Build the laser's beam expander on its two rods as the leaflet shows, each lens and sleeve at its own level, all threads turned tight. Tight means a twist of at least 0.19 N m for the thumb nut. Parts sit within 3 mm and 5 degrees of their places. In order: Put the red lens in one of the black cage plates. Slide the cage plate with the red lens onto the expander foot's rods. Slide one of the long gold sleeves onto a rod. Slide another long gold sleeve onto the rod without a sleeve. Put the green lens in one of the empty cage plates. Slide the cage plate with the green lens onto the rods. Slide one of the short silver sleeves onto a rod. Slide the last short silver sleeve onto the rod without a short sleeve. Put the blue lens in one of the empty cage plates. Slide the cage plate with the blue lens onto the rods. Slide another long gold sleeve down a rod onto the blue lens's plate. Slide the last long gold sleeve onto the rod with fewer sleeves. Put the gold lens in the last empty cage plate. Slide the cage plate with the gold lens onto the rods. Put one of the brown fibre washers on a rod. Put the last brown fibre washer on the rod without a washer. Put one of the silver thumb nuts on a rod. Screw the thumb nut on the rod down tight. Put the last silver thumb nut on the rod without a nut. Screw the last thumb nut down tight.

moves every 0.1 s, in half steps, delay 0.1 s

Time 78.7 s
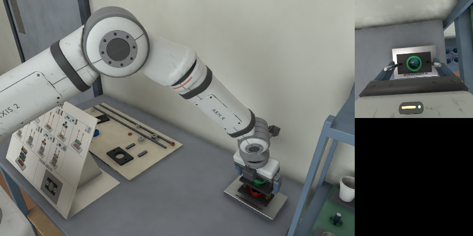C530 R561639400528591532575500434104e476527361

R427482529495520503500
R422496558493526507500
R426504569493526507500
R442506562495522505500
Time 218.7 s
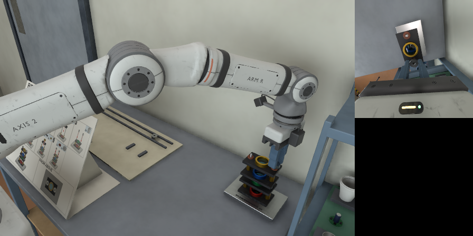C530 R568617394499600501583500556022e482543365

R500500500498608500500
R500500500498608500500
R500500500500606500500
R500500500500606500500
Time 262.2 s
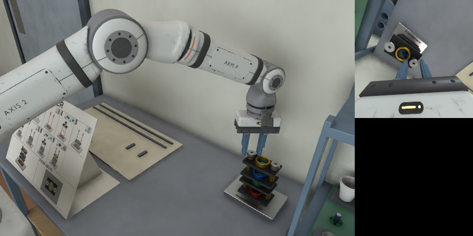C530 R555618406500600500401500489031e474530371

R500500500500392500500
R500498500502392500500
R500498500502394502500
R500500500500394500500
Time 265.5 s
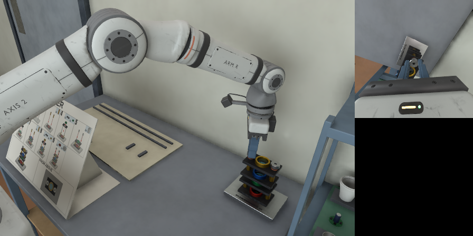C530 R555618406500600500525500597022e474530371

R500500502500604500500
R500500502500606500500
R500500502498606500500
R500500502498606500500
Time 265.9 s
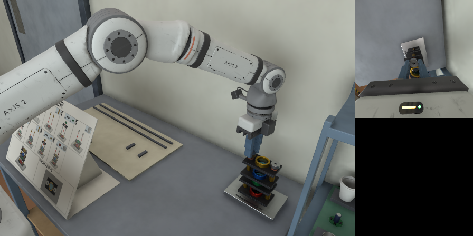C530 R555618406500600501578500563022e474530371

R500500502498606500500
R500500502500608500500
R500500502500608500500
R500500502498606500500
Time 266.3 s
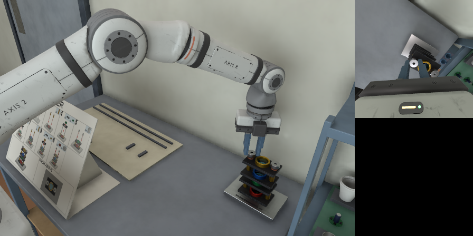C530 R555618406500600500598500479022e474530371

R500500502498606500500
R500500502498606498500
R500500500498606498500
R500500500500606498500
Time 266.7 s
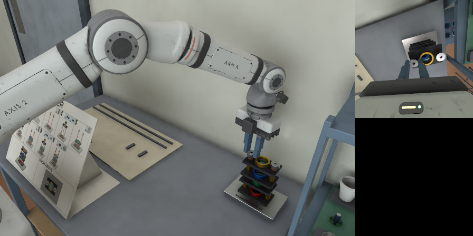C530 R555618406500600500562500422022e474530371

R500498500500606500500
R500498500498606500500
R500498500498608500500
R500500500498608500500
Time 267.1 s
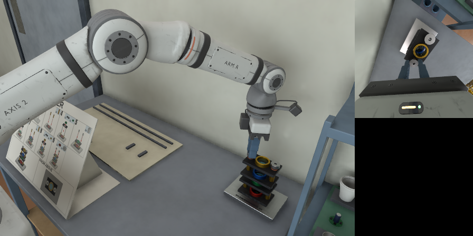C530 R555618406499600500480500402022e474530371

R500498500498606500500
R500498500498606500500
R500500500498606500500
R500500500498606500500
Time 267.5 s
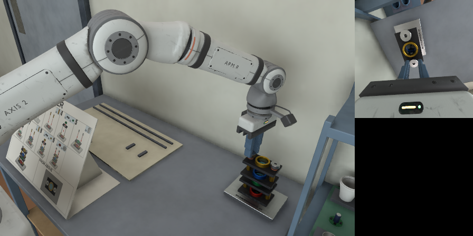C530 R555618406499600500416500445022e474530371

R500500500498606500500
R500500500498608500500
R500500500498608500500
R500500500498606500500
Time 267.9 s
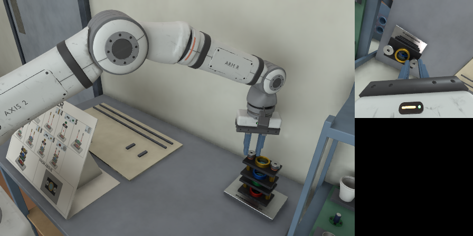C530 R555618406499600500402499521022e474531371

R500500500498606498500
R500500500498584498500
R500498500498542500500
hold
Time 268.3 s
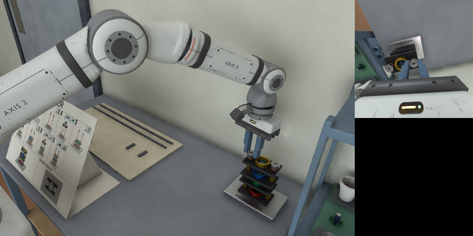C530 R555618406499600501436499577022e474530371

R500498500500500500500
hold
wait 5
R500496500500500498510
R500496500500500498509
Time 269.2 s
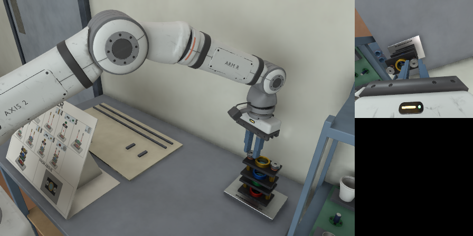C530 R555618406499600500444499583022e474531371

R498498500500500500500
hold
R500500500500476500500
R500498500502434500500
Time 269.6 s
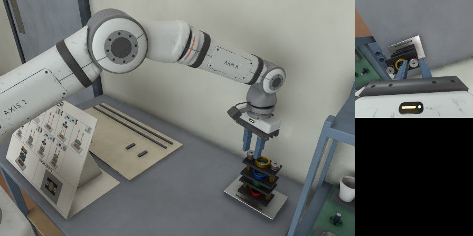C530 R555618406500600500444500583031e474530371

R500498500502404500500
R500500498500396500500
R500500500500394500500
R500500500502394500500
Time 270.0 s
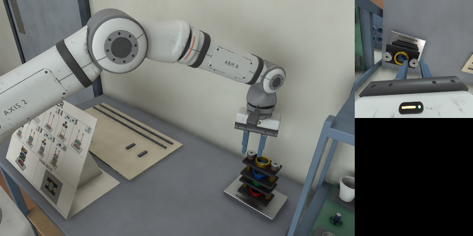C530 R555618406500600500407500537031e474530371

R500500500502394502500
R500500500500394502500
R500500500500394500500
R498500500502394500500
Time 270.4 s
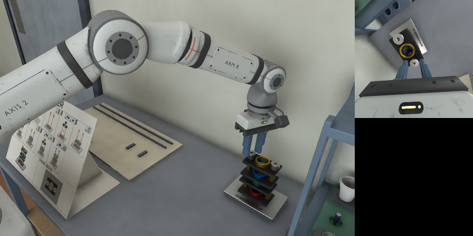C530 R555618406499600500413499452031e474531371

R498498498502394500500
R500498500502392500500
R500498500500392500500
R500500500500394500500
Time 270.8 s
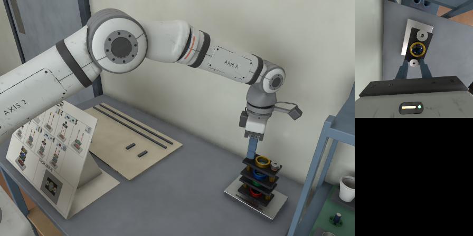C530 R555618406500600500463500407031e474530371

R500500500500394500500
R500500500500394500500
R500498500502394502500
R500498500502394502500
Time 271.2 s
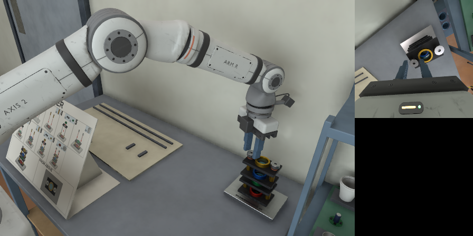C530 R555618406500600500549500413031e474530371

R500500498500394500500
R498500500500394500500
R498498500502392500500
R500498500502392500500
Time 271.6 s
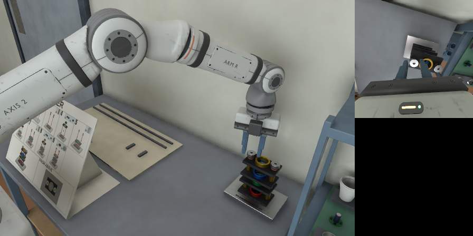C530 R555618406500600500596500472031e474530371

R500500500502394500500
R500500500500394500500
R500500500500394500500
R500498500502394500500
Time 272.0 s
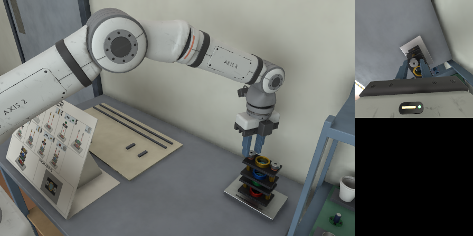C530 R555618406500600500587500549031e474530371

R500498500502394500500
R500498498500394500500
R500500500500416500500
R500500500500458500500
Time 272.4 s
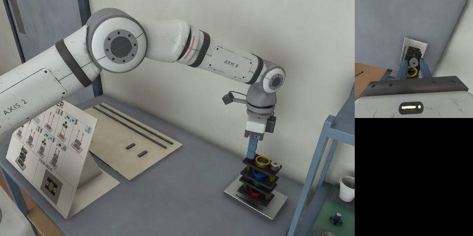C530 R555617406500600500529500596031e474530371

hold
hold
R500500500502500500469
hold
hold
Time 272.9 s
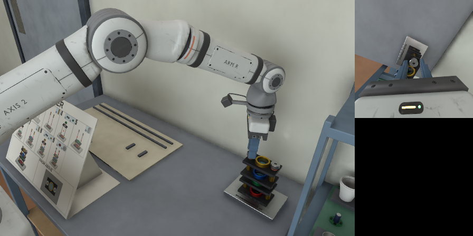C530 R555618406500600501519499598031e474530371

hold
hold
hold
R498498500498524500500
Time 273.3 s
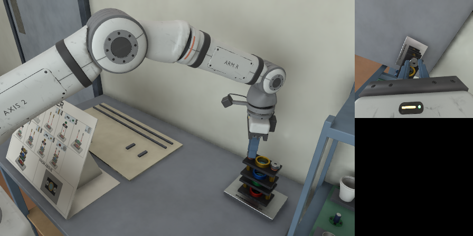C530 R555618406500600501519499598022e474530371

R498498500498566500500
R498498500498596500500
R498498500498606500500
R500498502498606500500
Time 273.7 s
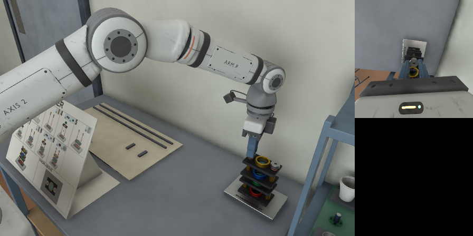C530 R555618406500600501556499583022e474530371

R500498502500606500500
R500498502500608500500
R500498502500608500500
R500498502498606500500
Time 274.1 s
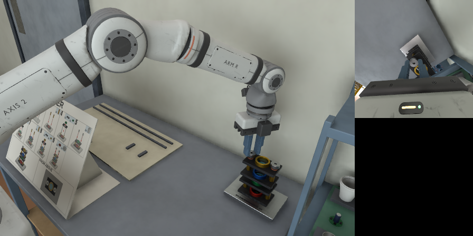C530 R555618406500600500596500528022e474530371

R500498502498606500500
R500498502500608500500
R500498502500608498500
R500498500500606498500
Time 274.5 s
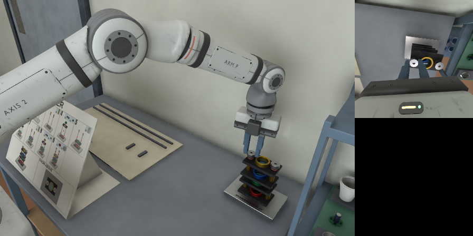C530 R555618406500600500582500443022e474530371

R500498500498606500500
R500498500498608500500
R500498500498608498500
R500498500498608498500
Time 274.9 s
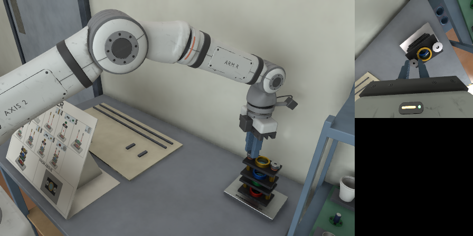C530 R555618406499600500518500402022e474530371

R500498500498608500500
R500500500500608500500
R500500500500608500500
R500500500500584500500
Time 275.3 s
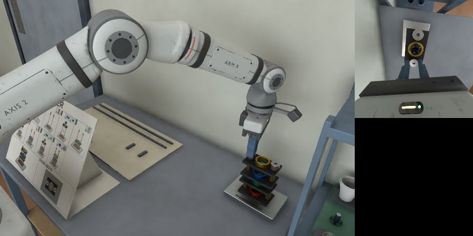C530 R555618406499600500443500418022e474530371

R500500500498544500500
hold
hold
hold
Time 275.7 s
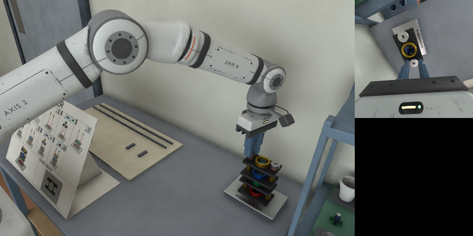C530 R555618406499600500417499444023e474531371

R500500500500502500511
hold
hold
hold
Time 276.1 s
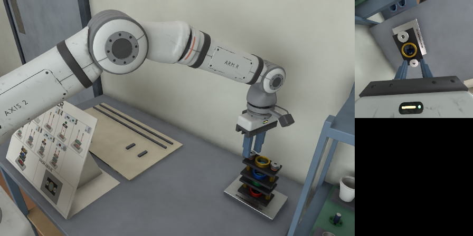C530 R555618406499600500416499445034e474531371

hold
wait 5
R498476500
R493450503
R471438520
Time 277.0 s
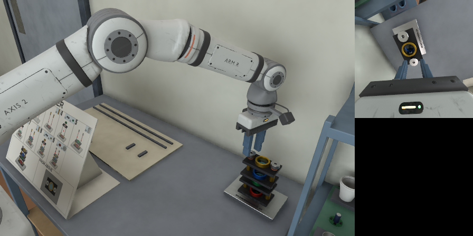C530 R555615406499600499416499445034e474530371

R441446537
R421460552
R412474557
R412480557
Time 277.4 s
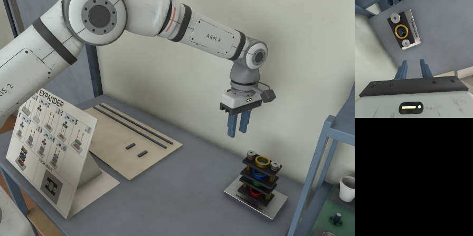C530 R542605414500600500416500445034e465518373

R416482555
R430484546
R448490532
R471496516
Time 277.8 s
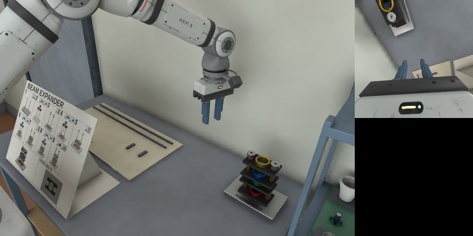C530 R527602424500600500416500445034e455509377

hold
R500498500
hold
R500500500
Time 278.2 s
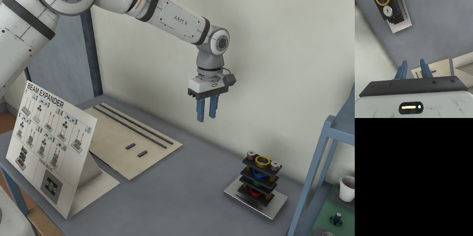C530 R523601426499600500416499445034e453507378

hold
hold
R500500500
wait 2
R482500513500500500540
R461500530500500500540
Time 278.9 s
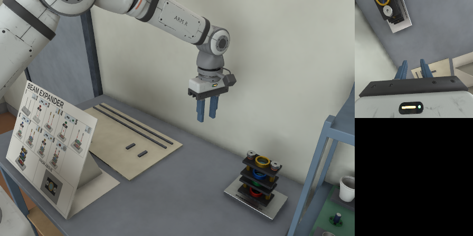C530 R523601426499600500416499445034e453507378

R440498547500500498540
R426498555500500500540
R420498560500500500540
R419500562500500500540
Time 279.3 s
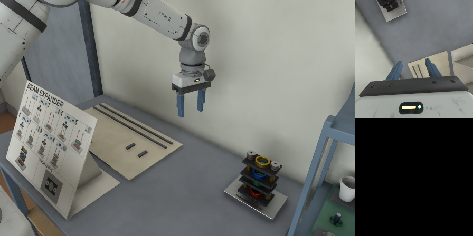C530 R509601437499600500416499445067e447504382

R419500562500500500538
R422500556
R436500546
R454498535
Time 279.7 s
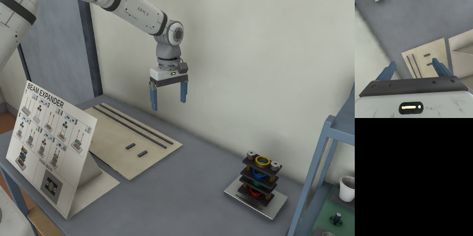C530 R492601449500600499416499445103e438502387

R477498519
hold
hold
hold
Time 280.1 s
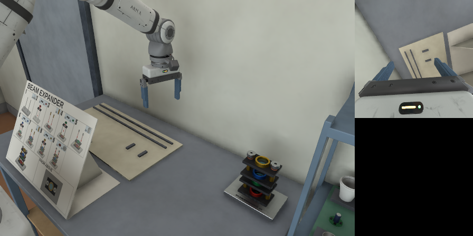C530 R488601453500600500416499445110e435502389

hold
hold
hold
hold
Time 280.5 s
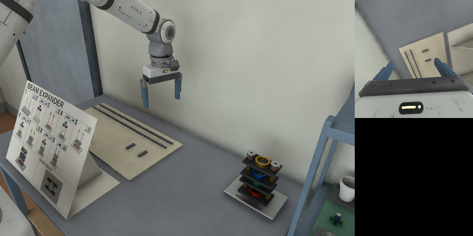C530 R488601453500600500416499445110e435502389

hold
hold
hold
hold
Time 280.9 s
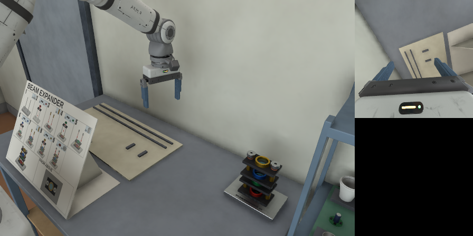C530 R488601453499600500416499445110e435502389

done
